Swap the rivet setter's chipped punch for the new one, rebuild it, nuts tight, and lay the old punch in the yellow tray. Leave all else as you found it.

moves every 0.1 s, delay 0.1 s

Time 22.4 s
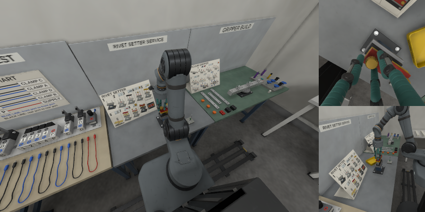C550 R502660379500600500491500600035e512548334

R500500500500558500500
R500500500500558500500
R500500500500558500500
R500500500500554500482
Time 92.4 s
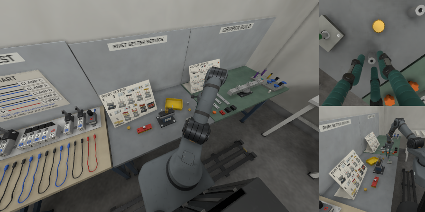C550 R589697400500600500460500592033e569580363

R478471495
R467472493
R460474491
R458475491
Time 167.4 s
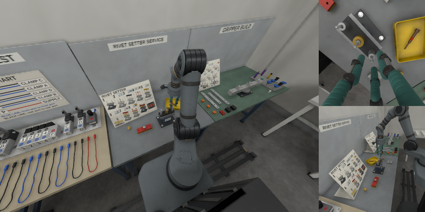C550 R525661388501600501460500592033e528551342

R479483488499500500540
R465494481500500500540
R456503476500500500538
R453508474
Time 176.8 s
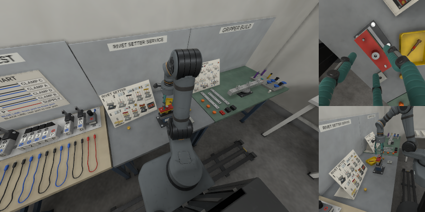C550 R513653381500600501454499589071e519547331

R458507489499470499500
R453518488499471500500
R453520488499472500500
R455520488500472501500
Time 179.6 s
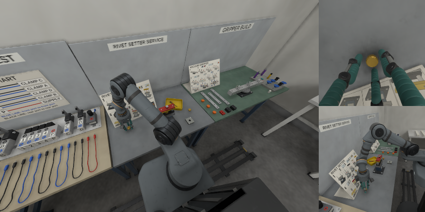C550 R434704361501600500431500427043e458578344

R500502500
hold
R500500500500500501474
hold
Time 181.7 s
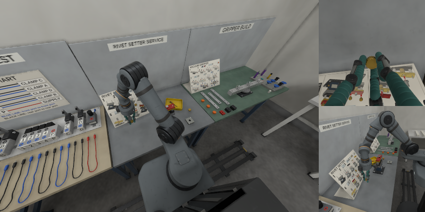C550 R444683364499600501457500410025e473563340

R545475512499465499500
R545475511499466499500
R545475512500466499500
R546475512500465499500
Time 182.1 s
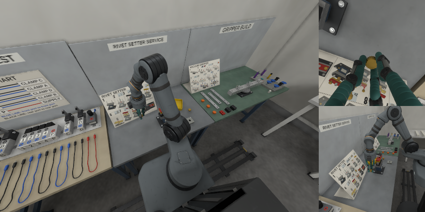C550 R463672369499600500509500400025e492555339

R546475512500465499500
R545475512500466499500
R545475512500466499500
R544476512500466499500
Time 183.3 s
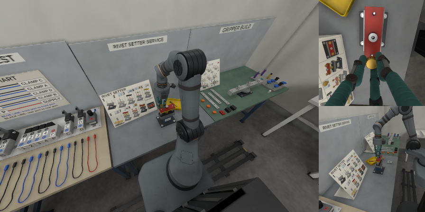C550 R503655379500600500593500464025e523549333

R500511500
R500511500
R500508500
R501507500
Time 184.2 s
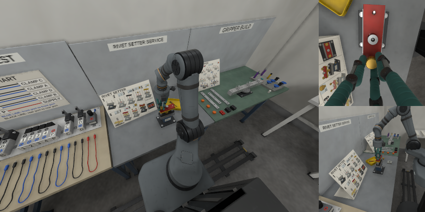C550 R503660379500600500593500464025e522550336

R500502500500550500500
R500502500500558500500
R500502500500558501500
R500502500500559501500
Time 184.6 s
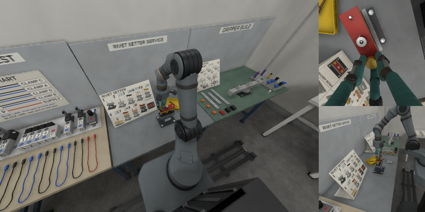C550 R503660379500600500557500418025e521550336

R500502500499559501500
R500502500499559501500
R500502500500559501500
R500502500500559501500
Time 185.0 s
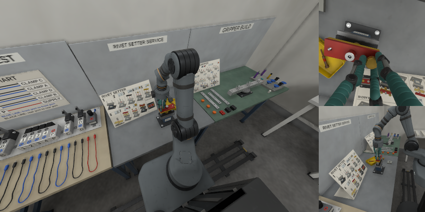C550 R503660379500600500483500401025e518549336

R500502500500560501500
R500502500500560501500
R500502500500559501500e498500500
R500502500500559501500
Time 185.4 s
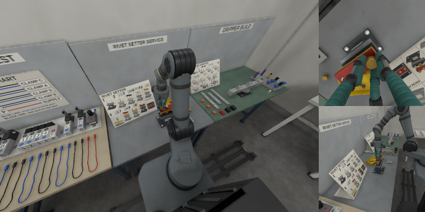C550 R503660379501600500408501462025e515549335

R501502500500559501500
R500502500500559501500
R500502500500559501500
R501502500500559501500
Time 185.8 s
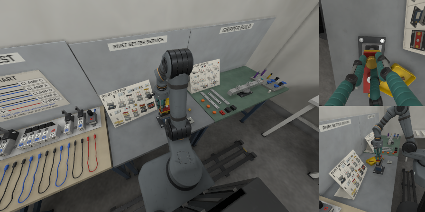C550 R503660379500600500412501548025e513548335

R501502500500560501500
R501502500500560500500
R501502500500559500500
R501502500500559500500
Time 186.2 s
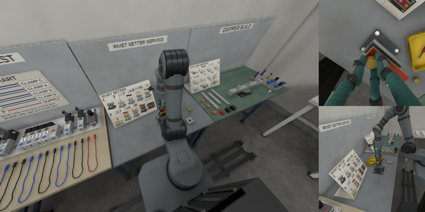C550 R503660379500600500482500598025e510548334

R501502500500559500500
R501502500500559500500
R501502500500555500510
R501502500500535500500
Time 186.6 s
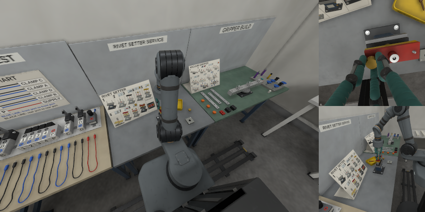C550 R503660379500600500565500576025e506549333

hold
hold
R499499500501496500500
R499499500501475500500
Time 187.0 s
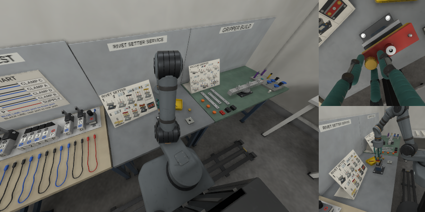C550 R503661379500600500585500552035e505549333

R500500500500453500500
R501500500499444500500
R500500500500442500500
R500500500500441500500
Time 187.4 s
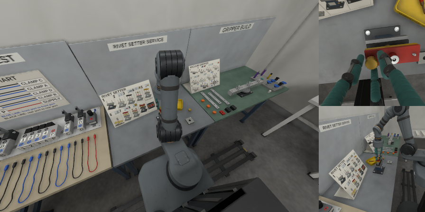C550 R503661379500600500542500591035e507549333

R500500500500441500500
R500500500500442500500
R500500500500442500500
R500500500500441500500
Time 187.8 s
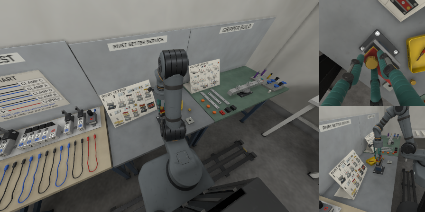C550 R503661379500600500455500589035e510548334

R500500500500441500500
R500500500500442500500
R500500500500442500500
R500500500500442500500
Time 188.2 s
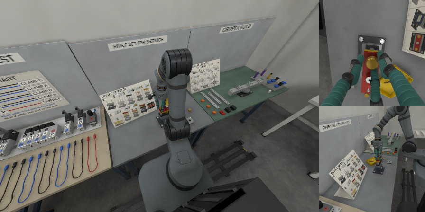C550 R503661379500600500402500521035e513548334

R500500500500442500500
R500500500500442500500
R500500500500442500500
R499500500499442500500
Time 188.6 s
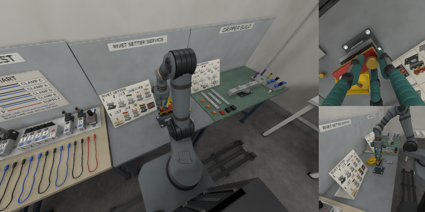C550 R503661379500600501422500437035e516549335

R499500500500442499500
R500500501500442500500
R500500500500441500500
R501500500500441500500
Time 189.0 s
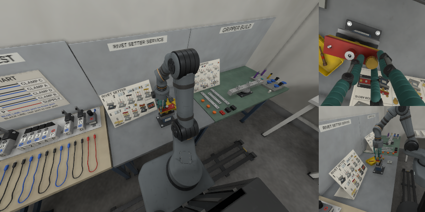C550 R503661379500600500500500400035e519549336

R500500500500442500500
R500500500500442500500
R500500500500446500482
R500500500500466500500
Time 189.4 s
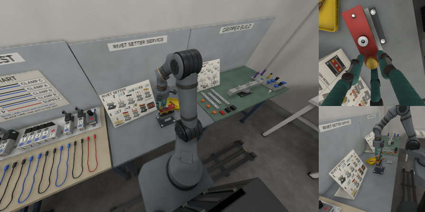C550 R503661379500600500578500438035e521550336

hold
hold
hold
hold
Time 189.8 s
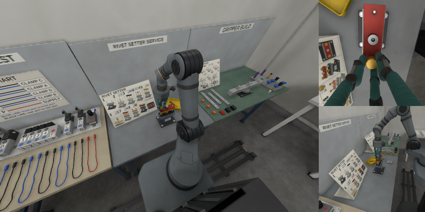C550 R503661379500600500593500464026e522550336

R500500500500504500500
R500500500500525500500
R500500500500547500500
R500500500500556500500
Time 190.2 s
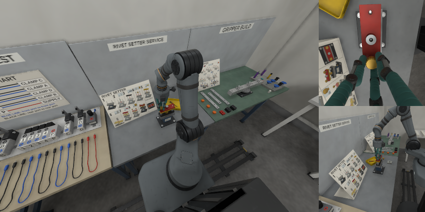C550 R503661379500600500586500449025e522550336

R500500500500558500500
R500500500500559500500
R500500500500559501500
R500500500500558501500
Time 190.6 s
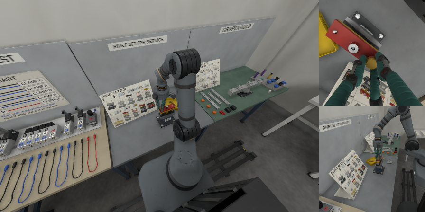C550 R503661379500600500516500401025e519549336

R500500500500558501500
R500500500500559501500
R500500500500559501500e498500500
R500500500500558501500
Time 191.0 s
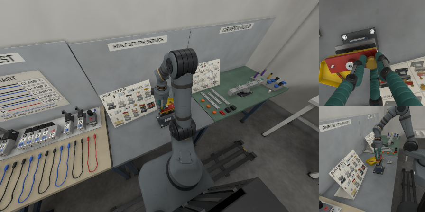C550 R503661379500600500433500426025e517549335

R500500500500558501500
R500500500500558501500
R500500500500559501500
R500500500500559501500
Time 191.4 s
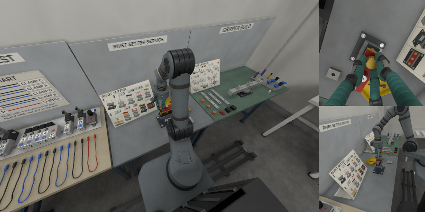C550 R503661379501600500400501494025e515549335

R500500500501558501500
R500500500501558501500
R501500500500559501500
R501500500500558500500
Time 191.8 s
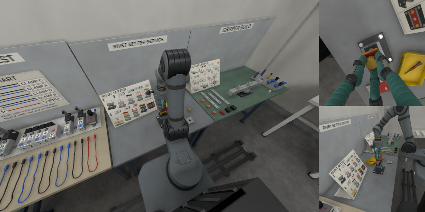C550 R503661379500600500442500581025e511548334

R501500500500558500500
R501500500500559500500
R501500500500559500500
R501500500500558501500
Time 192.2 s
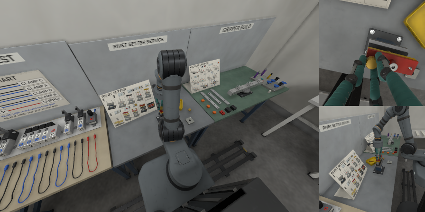C550 R503661379500600500527500596025e508549334

R501500500500554501500
R501500500500533500500
R501500500500511500500
hold
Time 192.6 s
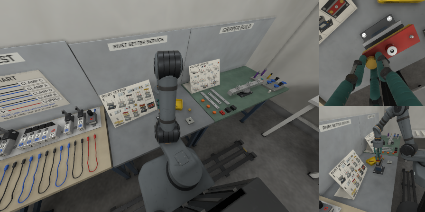C550 R503661379500600500584500554025e505549333

hold
R501500500500500500510
hold
hold
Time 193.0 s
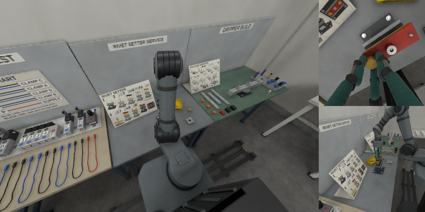C550 R503661379500600500585500552027e505549333

hold
R499500500500486500500
R499500500500463500500
R500500500500447500500
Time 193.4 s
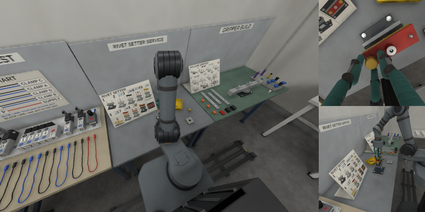C550 R503661379500600500581500559035e506549333

R500500500501442500500
R500500500501441500500
R500500500500441500500e511499503
R500500501500442500500
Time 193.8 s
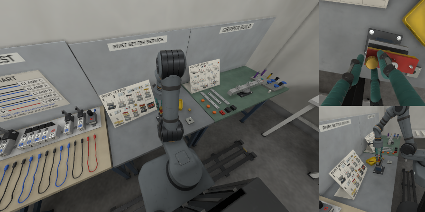C550 R503661379500600501509499600035e508549333

R501501500500442500500
R500500500500442500500
R499500500500442500500
R500500500500442500500
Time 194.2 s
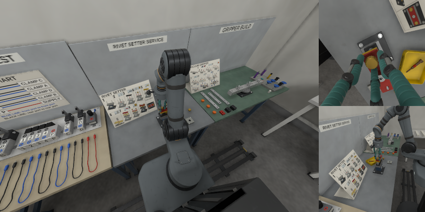C550 R503661379500600500428500570035e512548334

R500500500500441500500
R500500500500442500500
R500500500500442500500
R500500500500442500500
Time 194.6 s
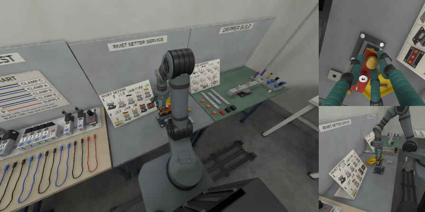C550 R503661379500600500401500488035e515549335

R500500500500442500500
R500500500500441499500
R500500500500442499500
R500500500500442500500
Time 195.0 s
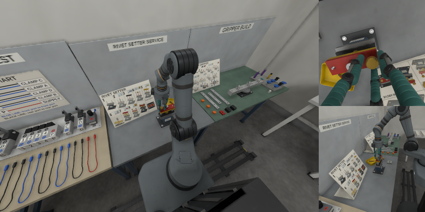C550 R503661379500600501448501415035e518549336

R500500500500442500500
R500500500500442500500
R500500500500442500500
R500500500500441500500
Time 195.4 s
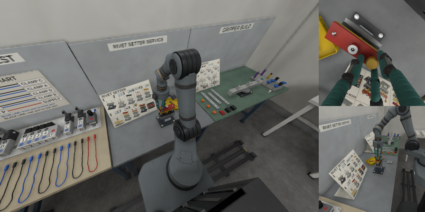C550 R503661379500600500533500406035e520550336

R500500500500441499500
R500500500500455499482
R500500500500479500500
R500500500
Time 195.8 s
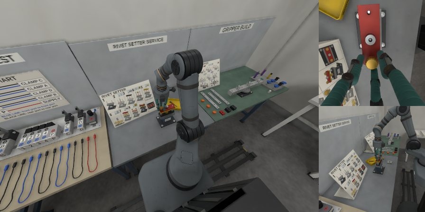C550 R503661379500600500591500459035e522550336

hold
R500500500500500500500
hold
hold
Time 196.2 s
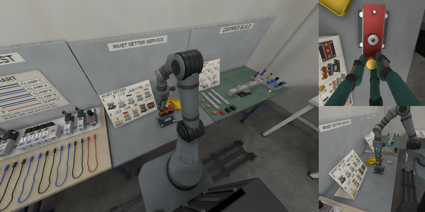C550 R503661379500600500593500464026e522550336

hold
R500500500500514500490
R500500500500537500500
R500500500500553500500
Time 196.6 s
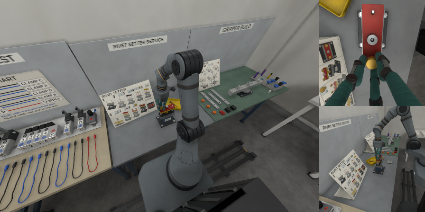C550 R503661379500600500590500456025e522550336

R500500500500558501500
R500500500500558501500
R500500500500558501500
R500500500500559501500
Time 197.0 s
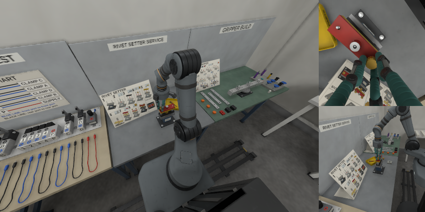C550 R503661379500600500527500404025e520550336

R500500500500559501500
R500500500500559501500
R500500500500558501500
R500500500500558501500
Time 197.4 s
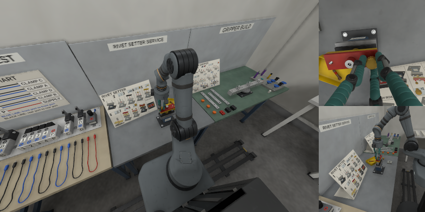C550 R503661379501600500442500419025e517549336

R500500500501558501500
R500500500501559501500
R500500500501559501500
R500500500501558501500
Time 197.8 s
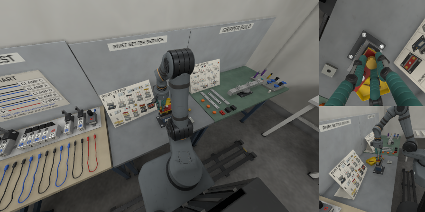C550 R503661379500600500400500495025e514549335

R500500500500558501500
R500500500500558501500
R501500500500559501500
R501500500500559501500
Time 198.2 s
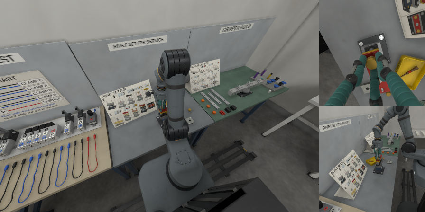C550 R503661379500600500433500574025e511549335

R501500500500559500500e496500498
R501500500500558500500
R501500500500558500500
R501500500500558500500
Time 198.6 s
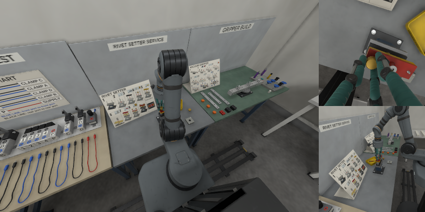C550 R503661379500600500505500600025e509549334

R501500500500559500500
R501500500500545500510
R501500500501521500500
hold
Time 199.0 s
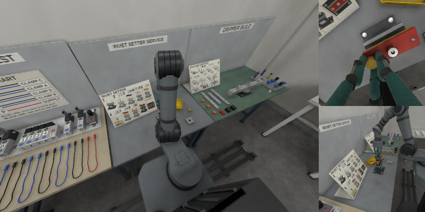C550 R503661379500600500583500556025e506549333

R500500500500500500500
R499500500
hold
R499500500500486500500
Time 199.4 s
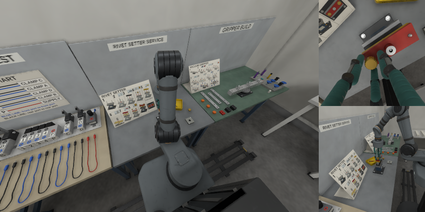C550 R503661379500600500585500552035e505549333

R500500500500463500500
R500500500500447500500
R500500500500442500500
R500500500500442500500
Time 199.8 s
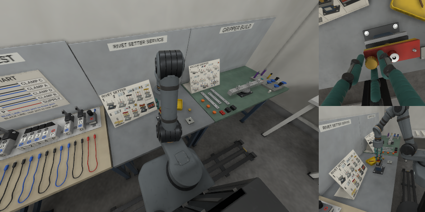C550 R503661379500600500551500586035e507549333

R500500500500442500500
R500500500500441500500
R500500500500441500500
R500500500500442500500
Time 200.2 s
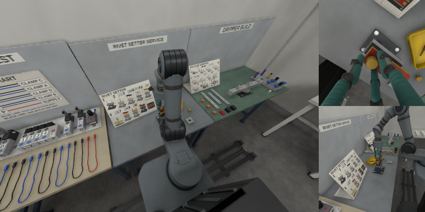C550 R502661379500600500465500594035e510549334

R500500500500442500500
R500500500500442500500
R500500500500442500500
R500500500500442500500
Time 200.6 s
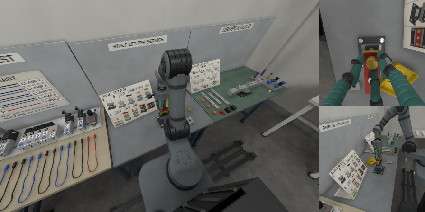C550 R502661379500600501405500532035e513548335

R500500500500442500500
R500500501500442500500
R500500501500441500500
R500500500500441499500
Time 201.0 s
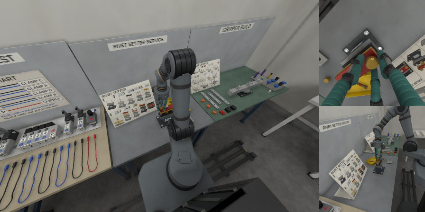C550 R503661379500600501416500446035e516549335

R500500499500442499500
R500500500500442500500
R501500500500442500500
R501500500500441500500
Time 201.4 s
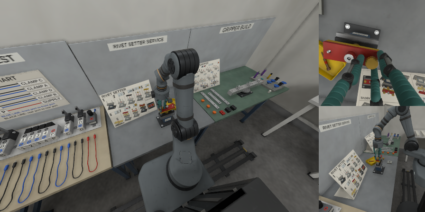C550 R503661379500600501489501401035e519549336

R500500500500442500500
R499500500500442499500
R500500500500441499500
R500500500500455500482
